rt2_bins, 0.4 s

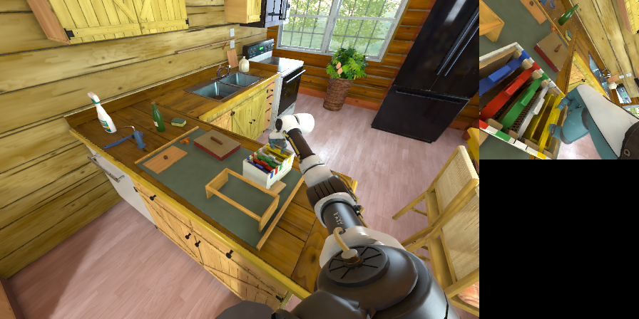R 531 -624 972, 3 -26 -96, 98 17 -1, 20, tips 15 22 124, 14 69 125, 7 45 63, -10 43 56, -22 41 51. Base. Head -36 40. Camera 65 -57 1518, 61 -45 -65, -59 -81 0

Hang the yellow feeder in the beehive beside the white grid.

0 128 127 121 128 128 128 243 128 128 128 128 128 128 128 128 128 128 128 128 128 128 128 128 128 128 128 128
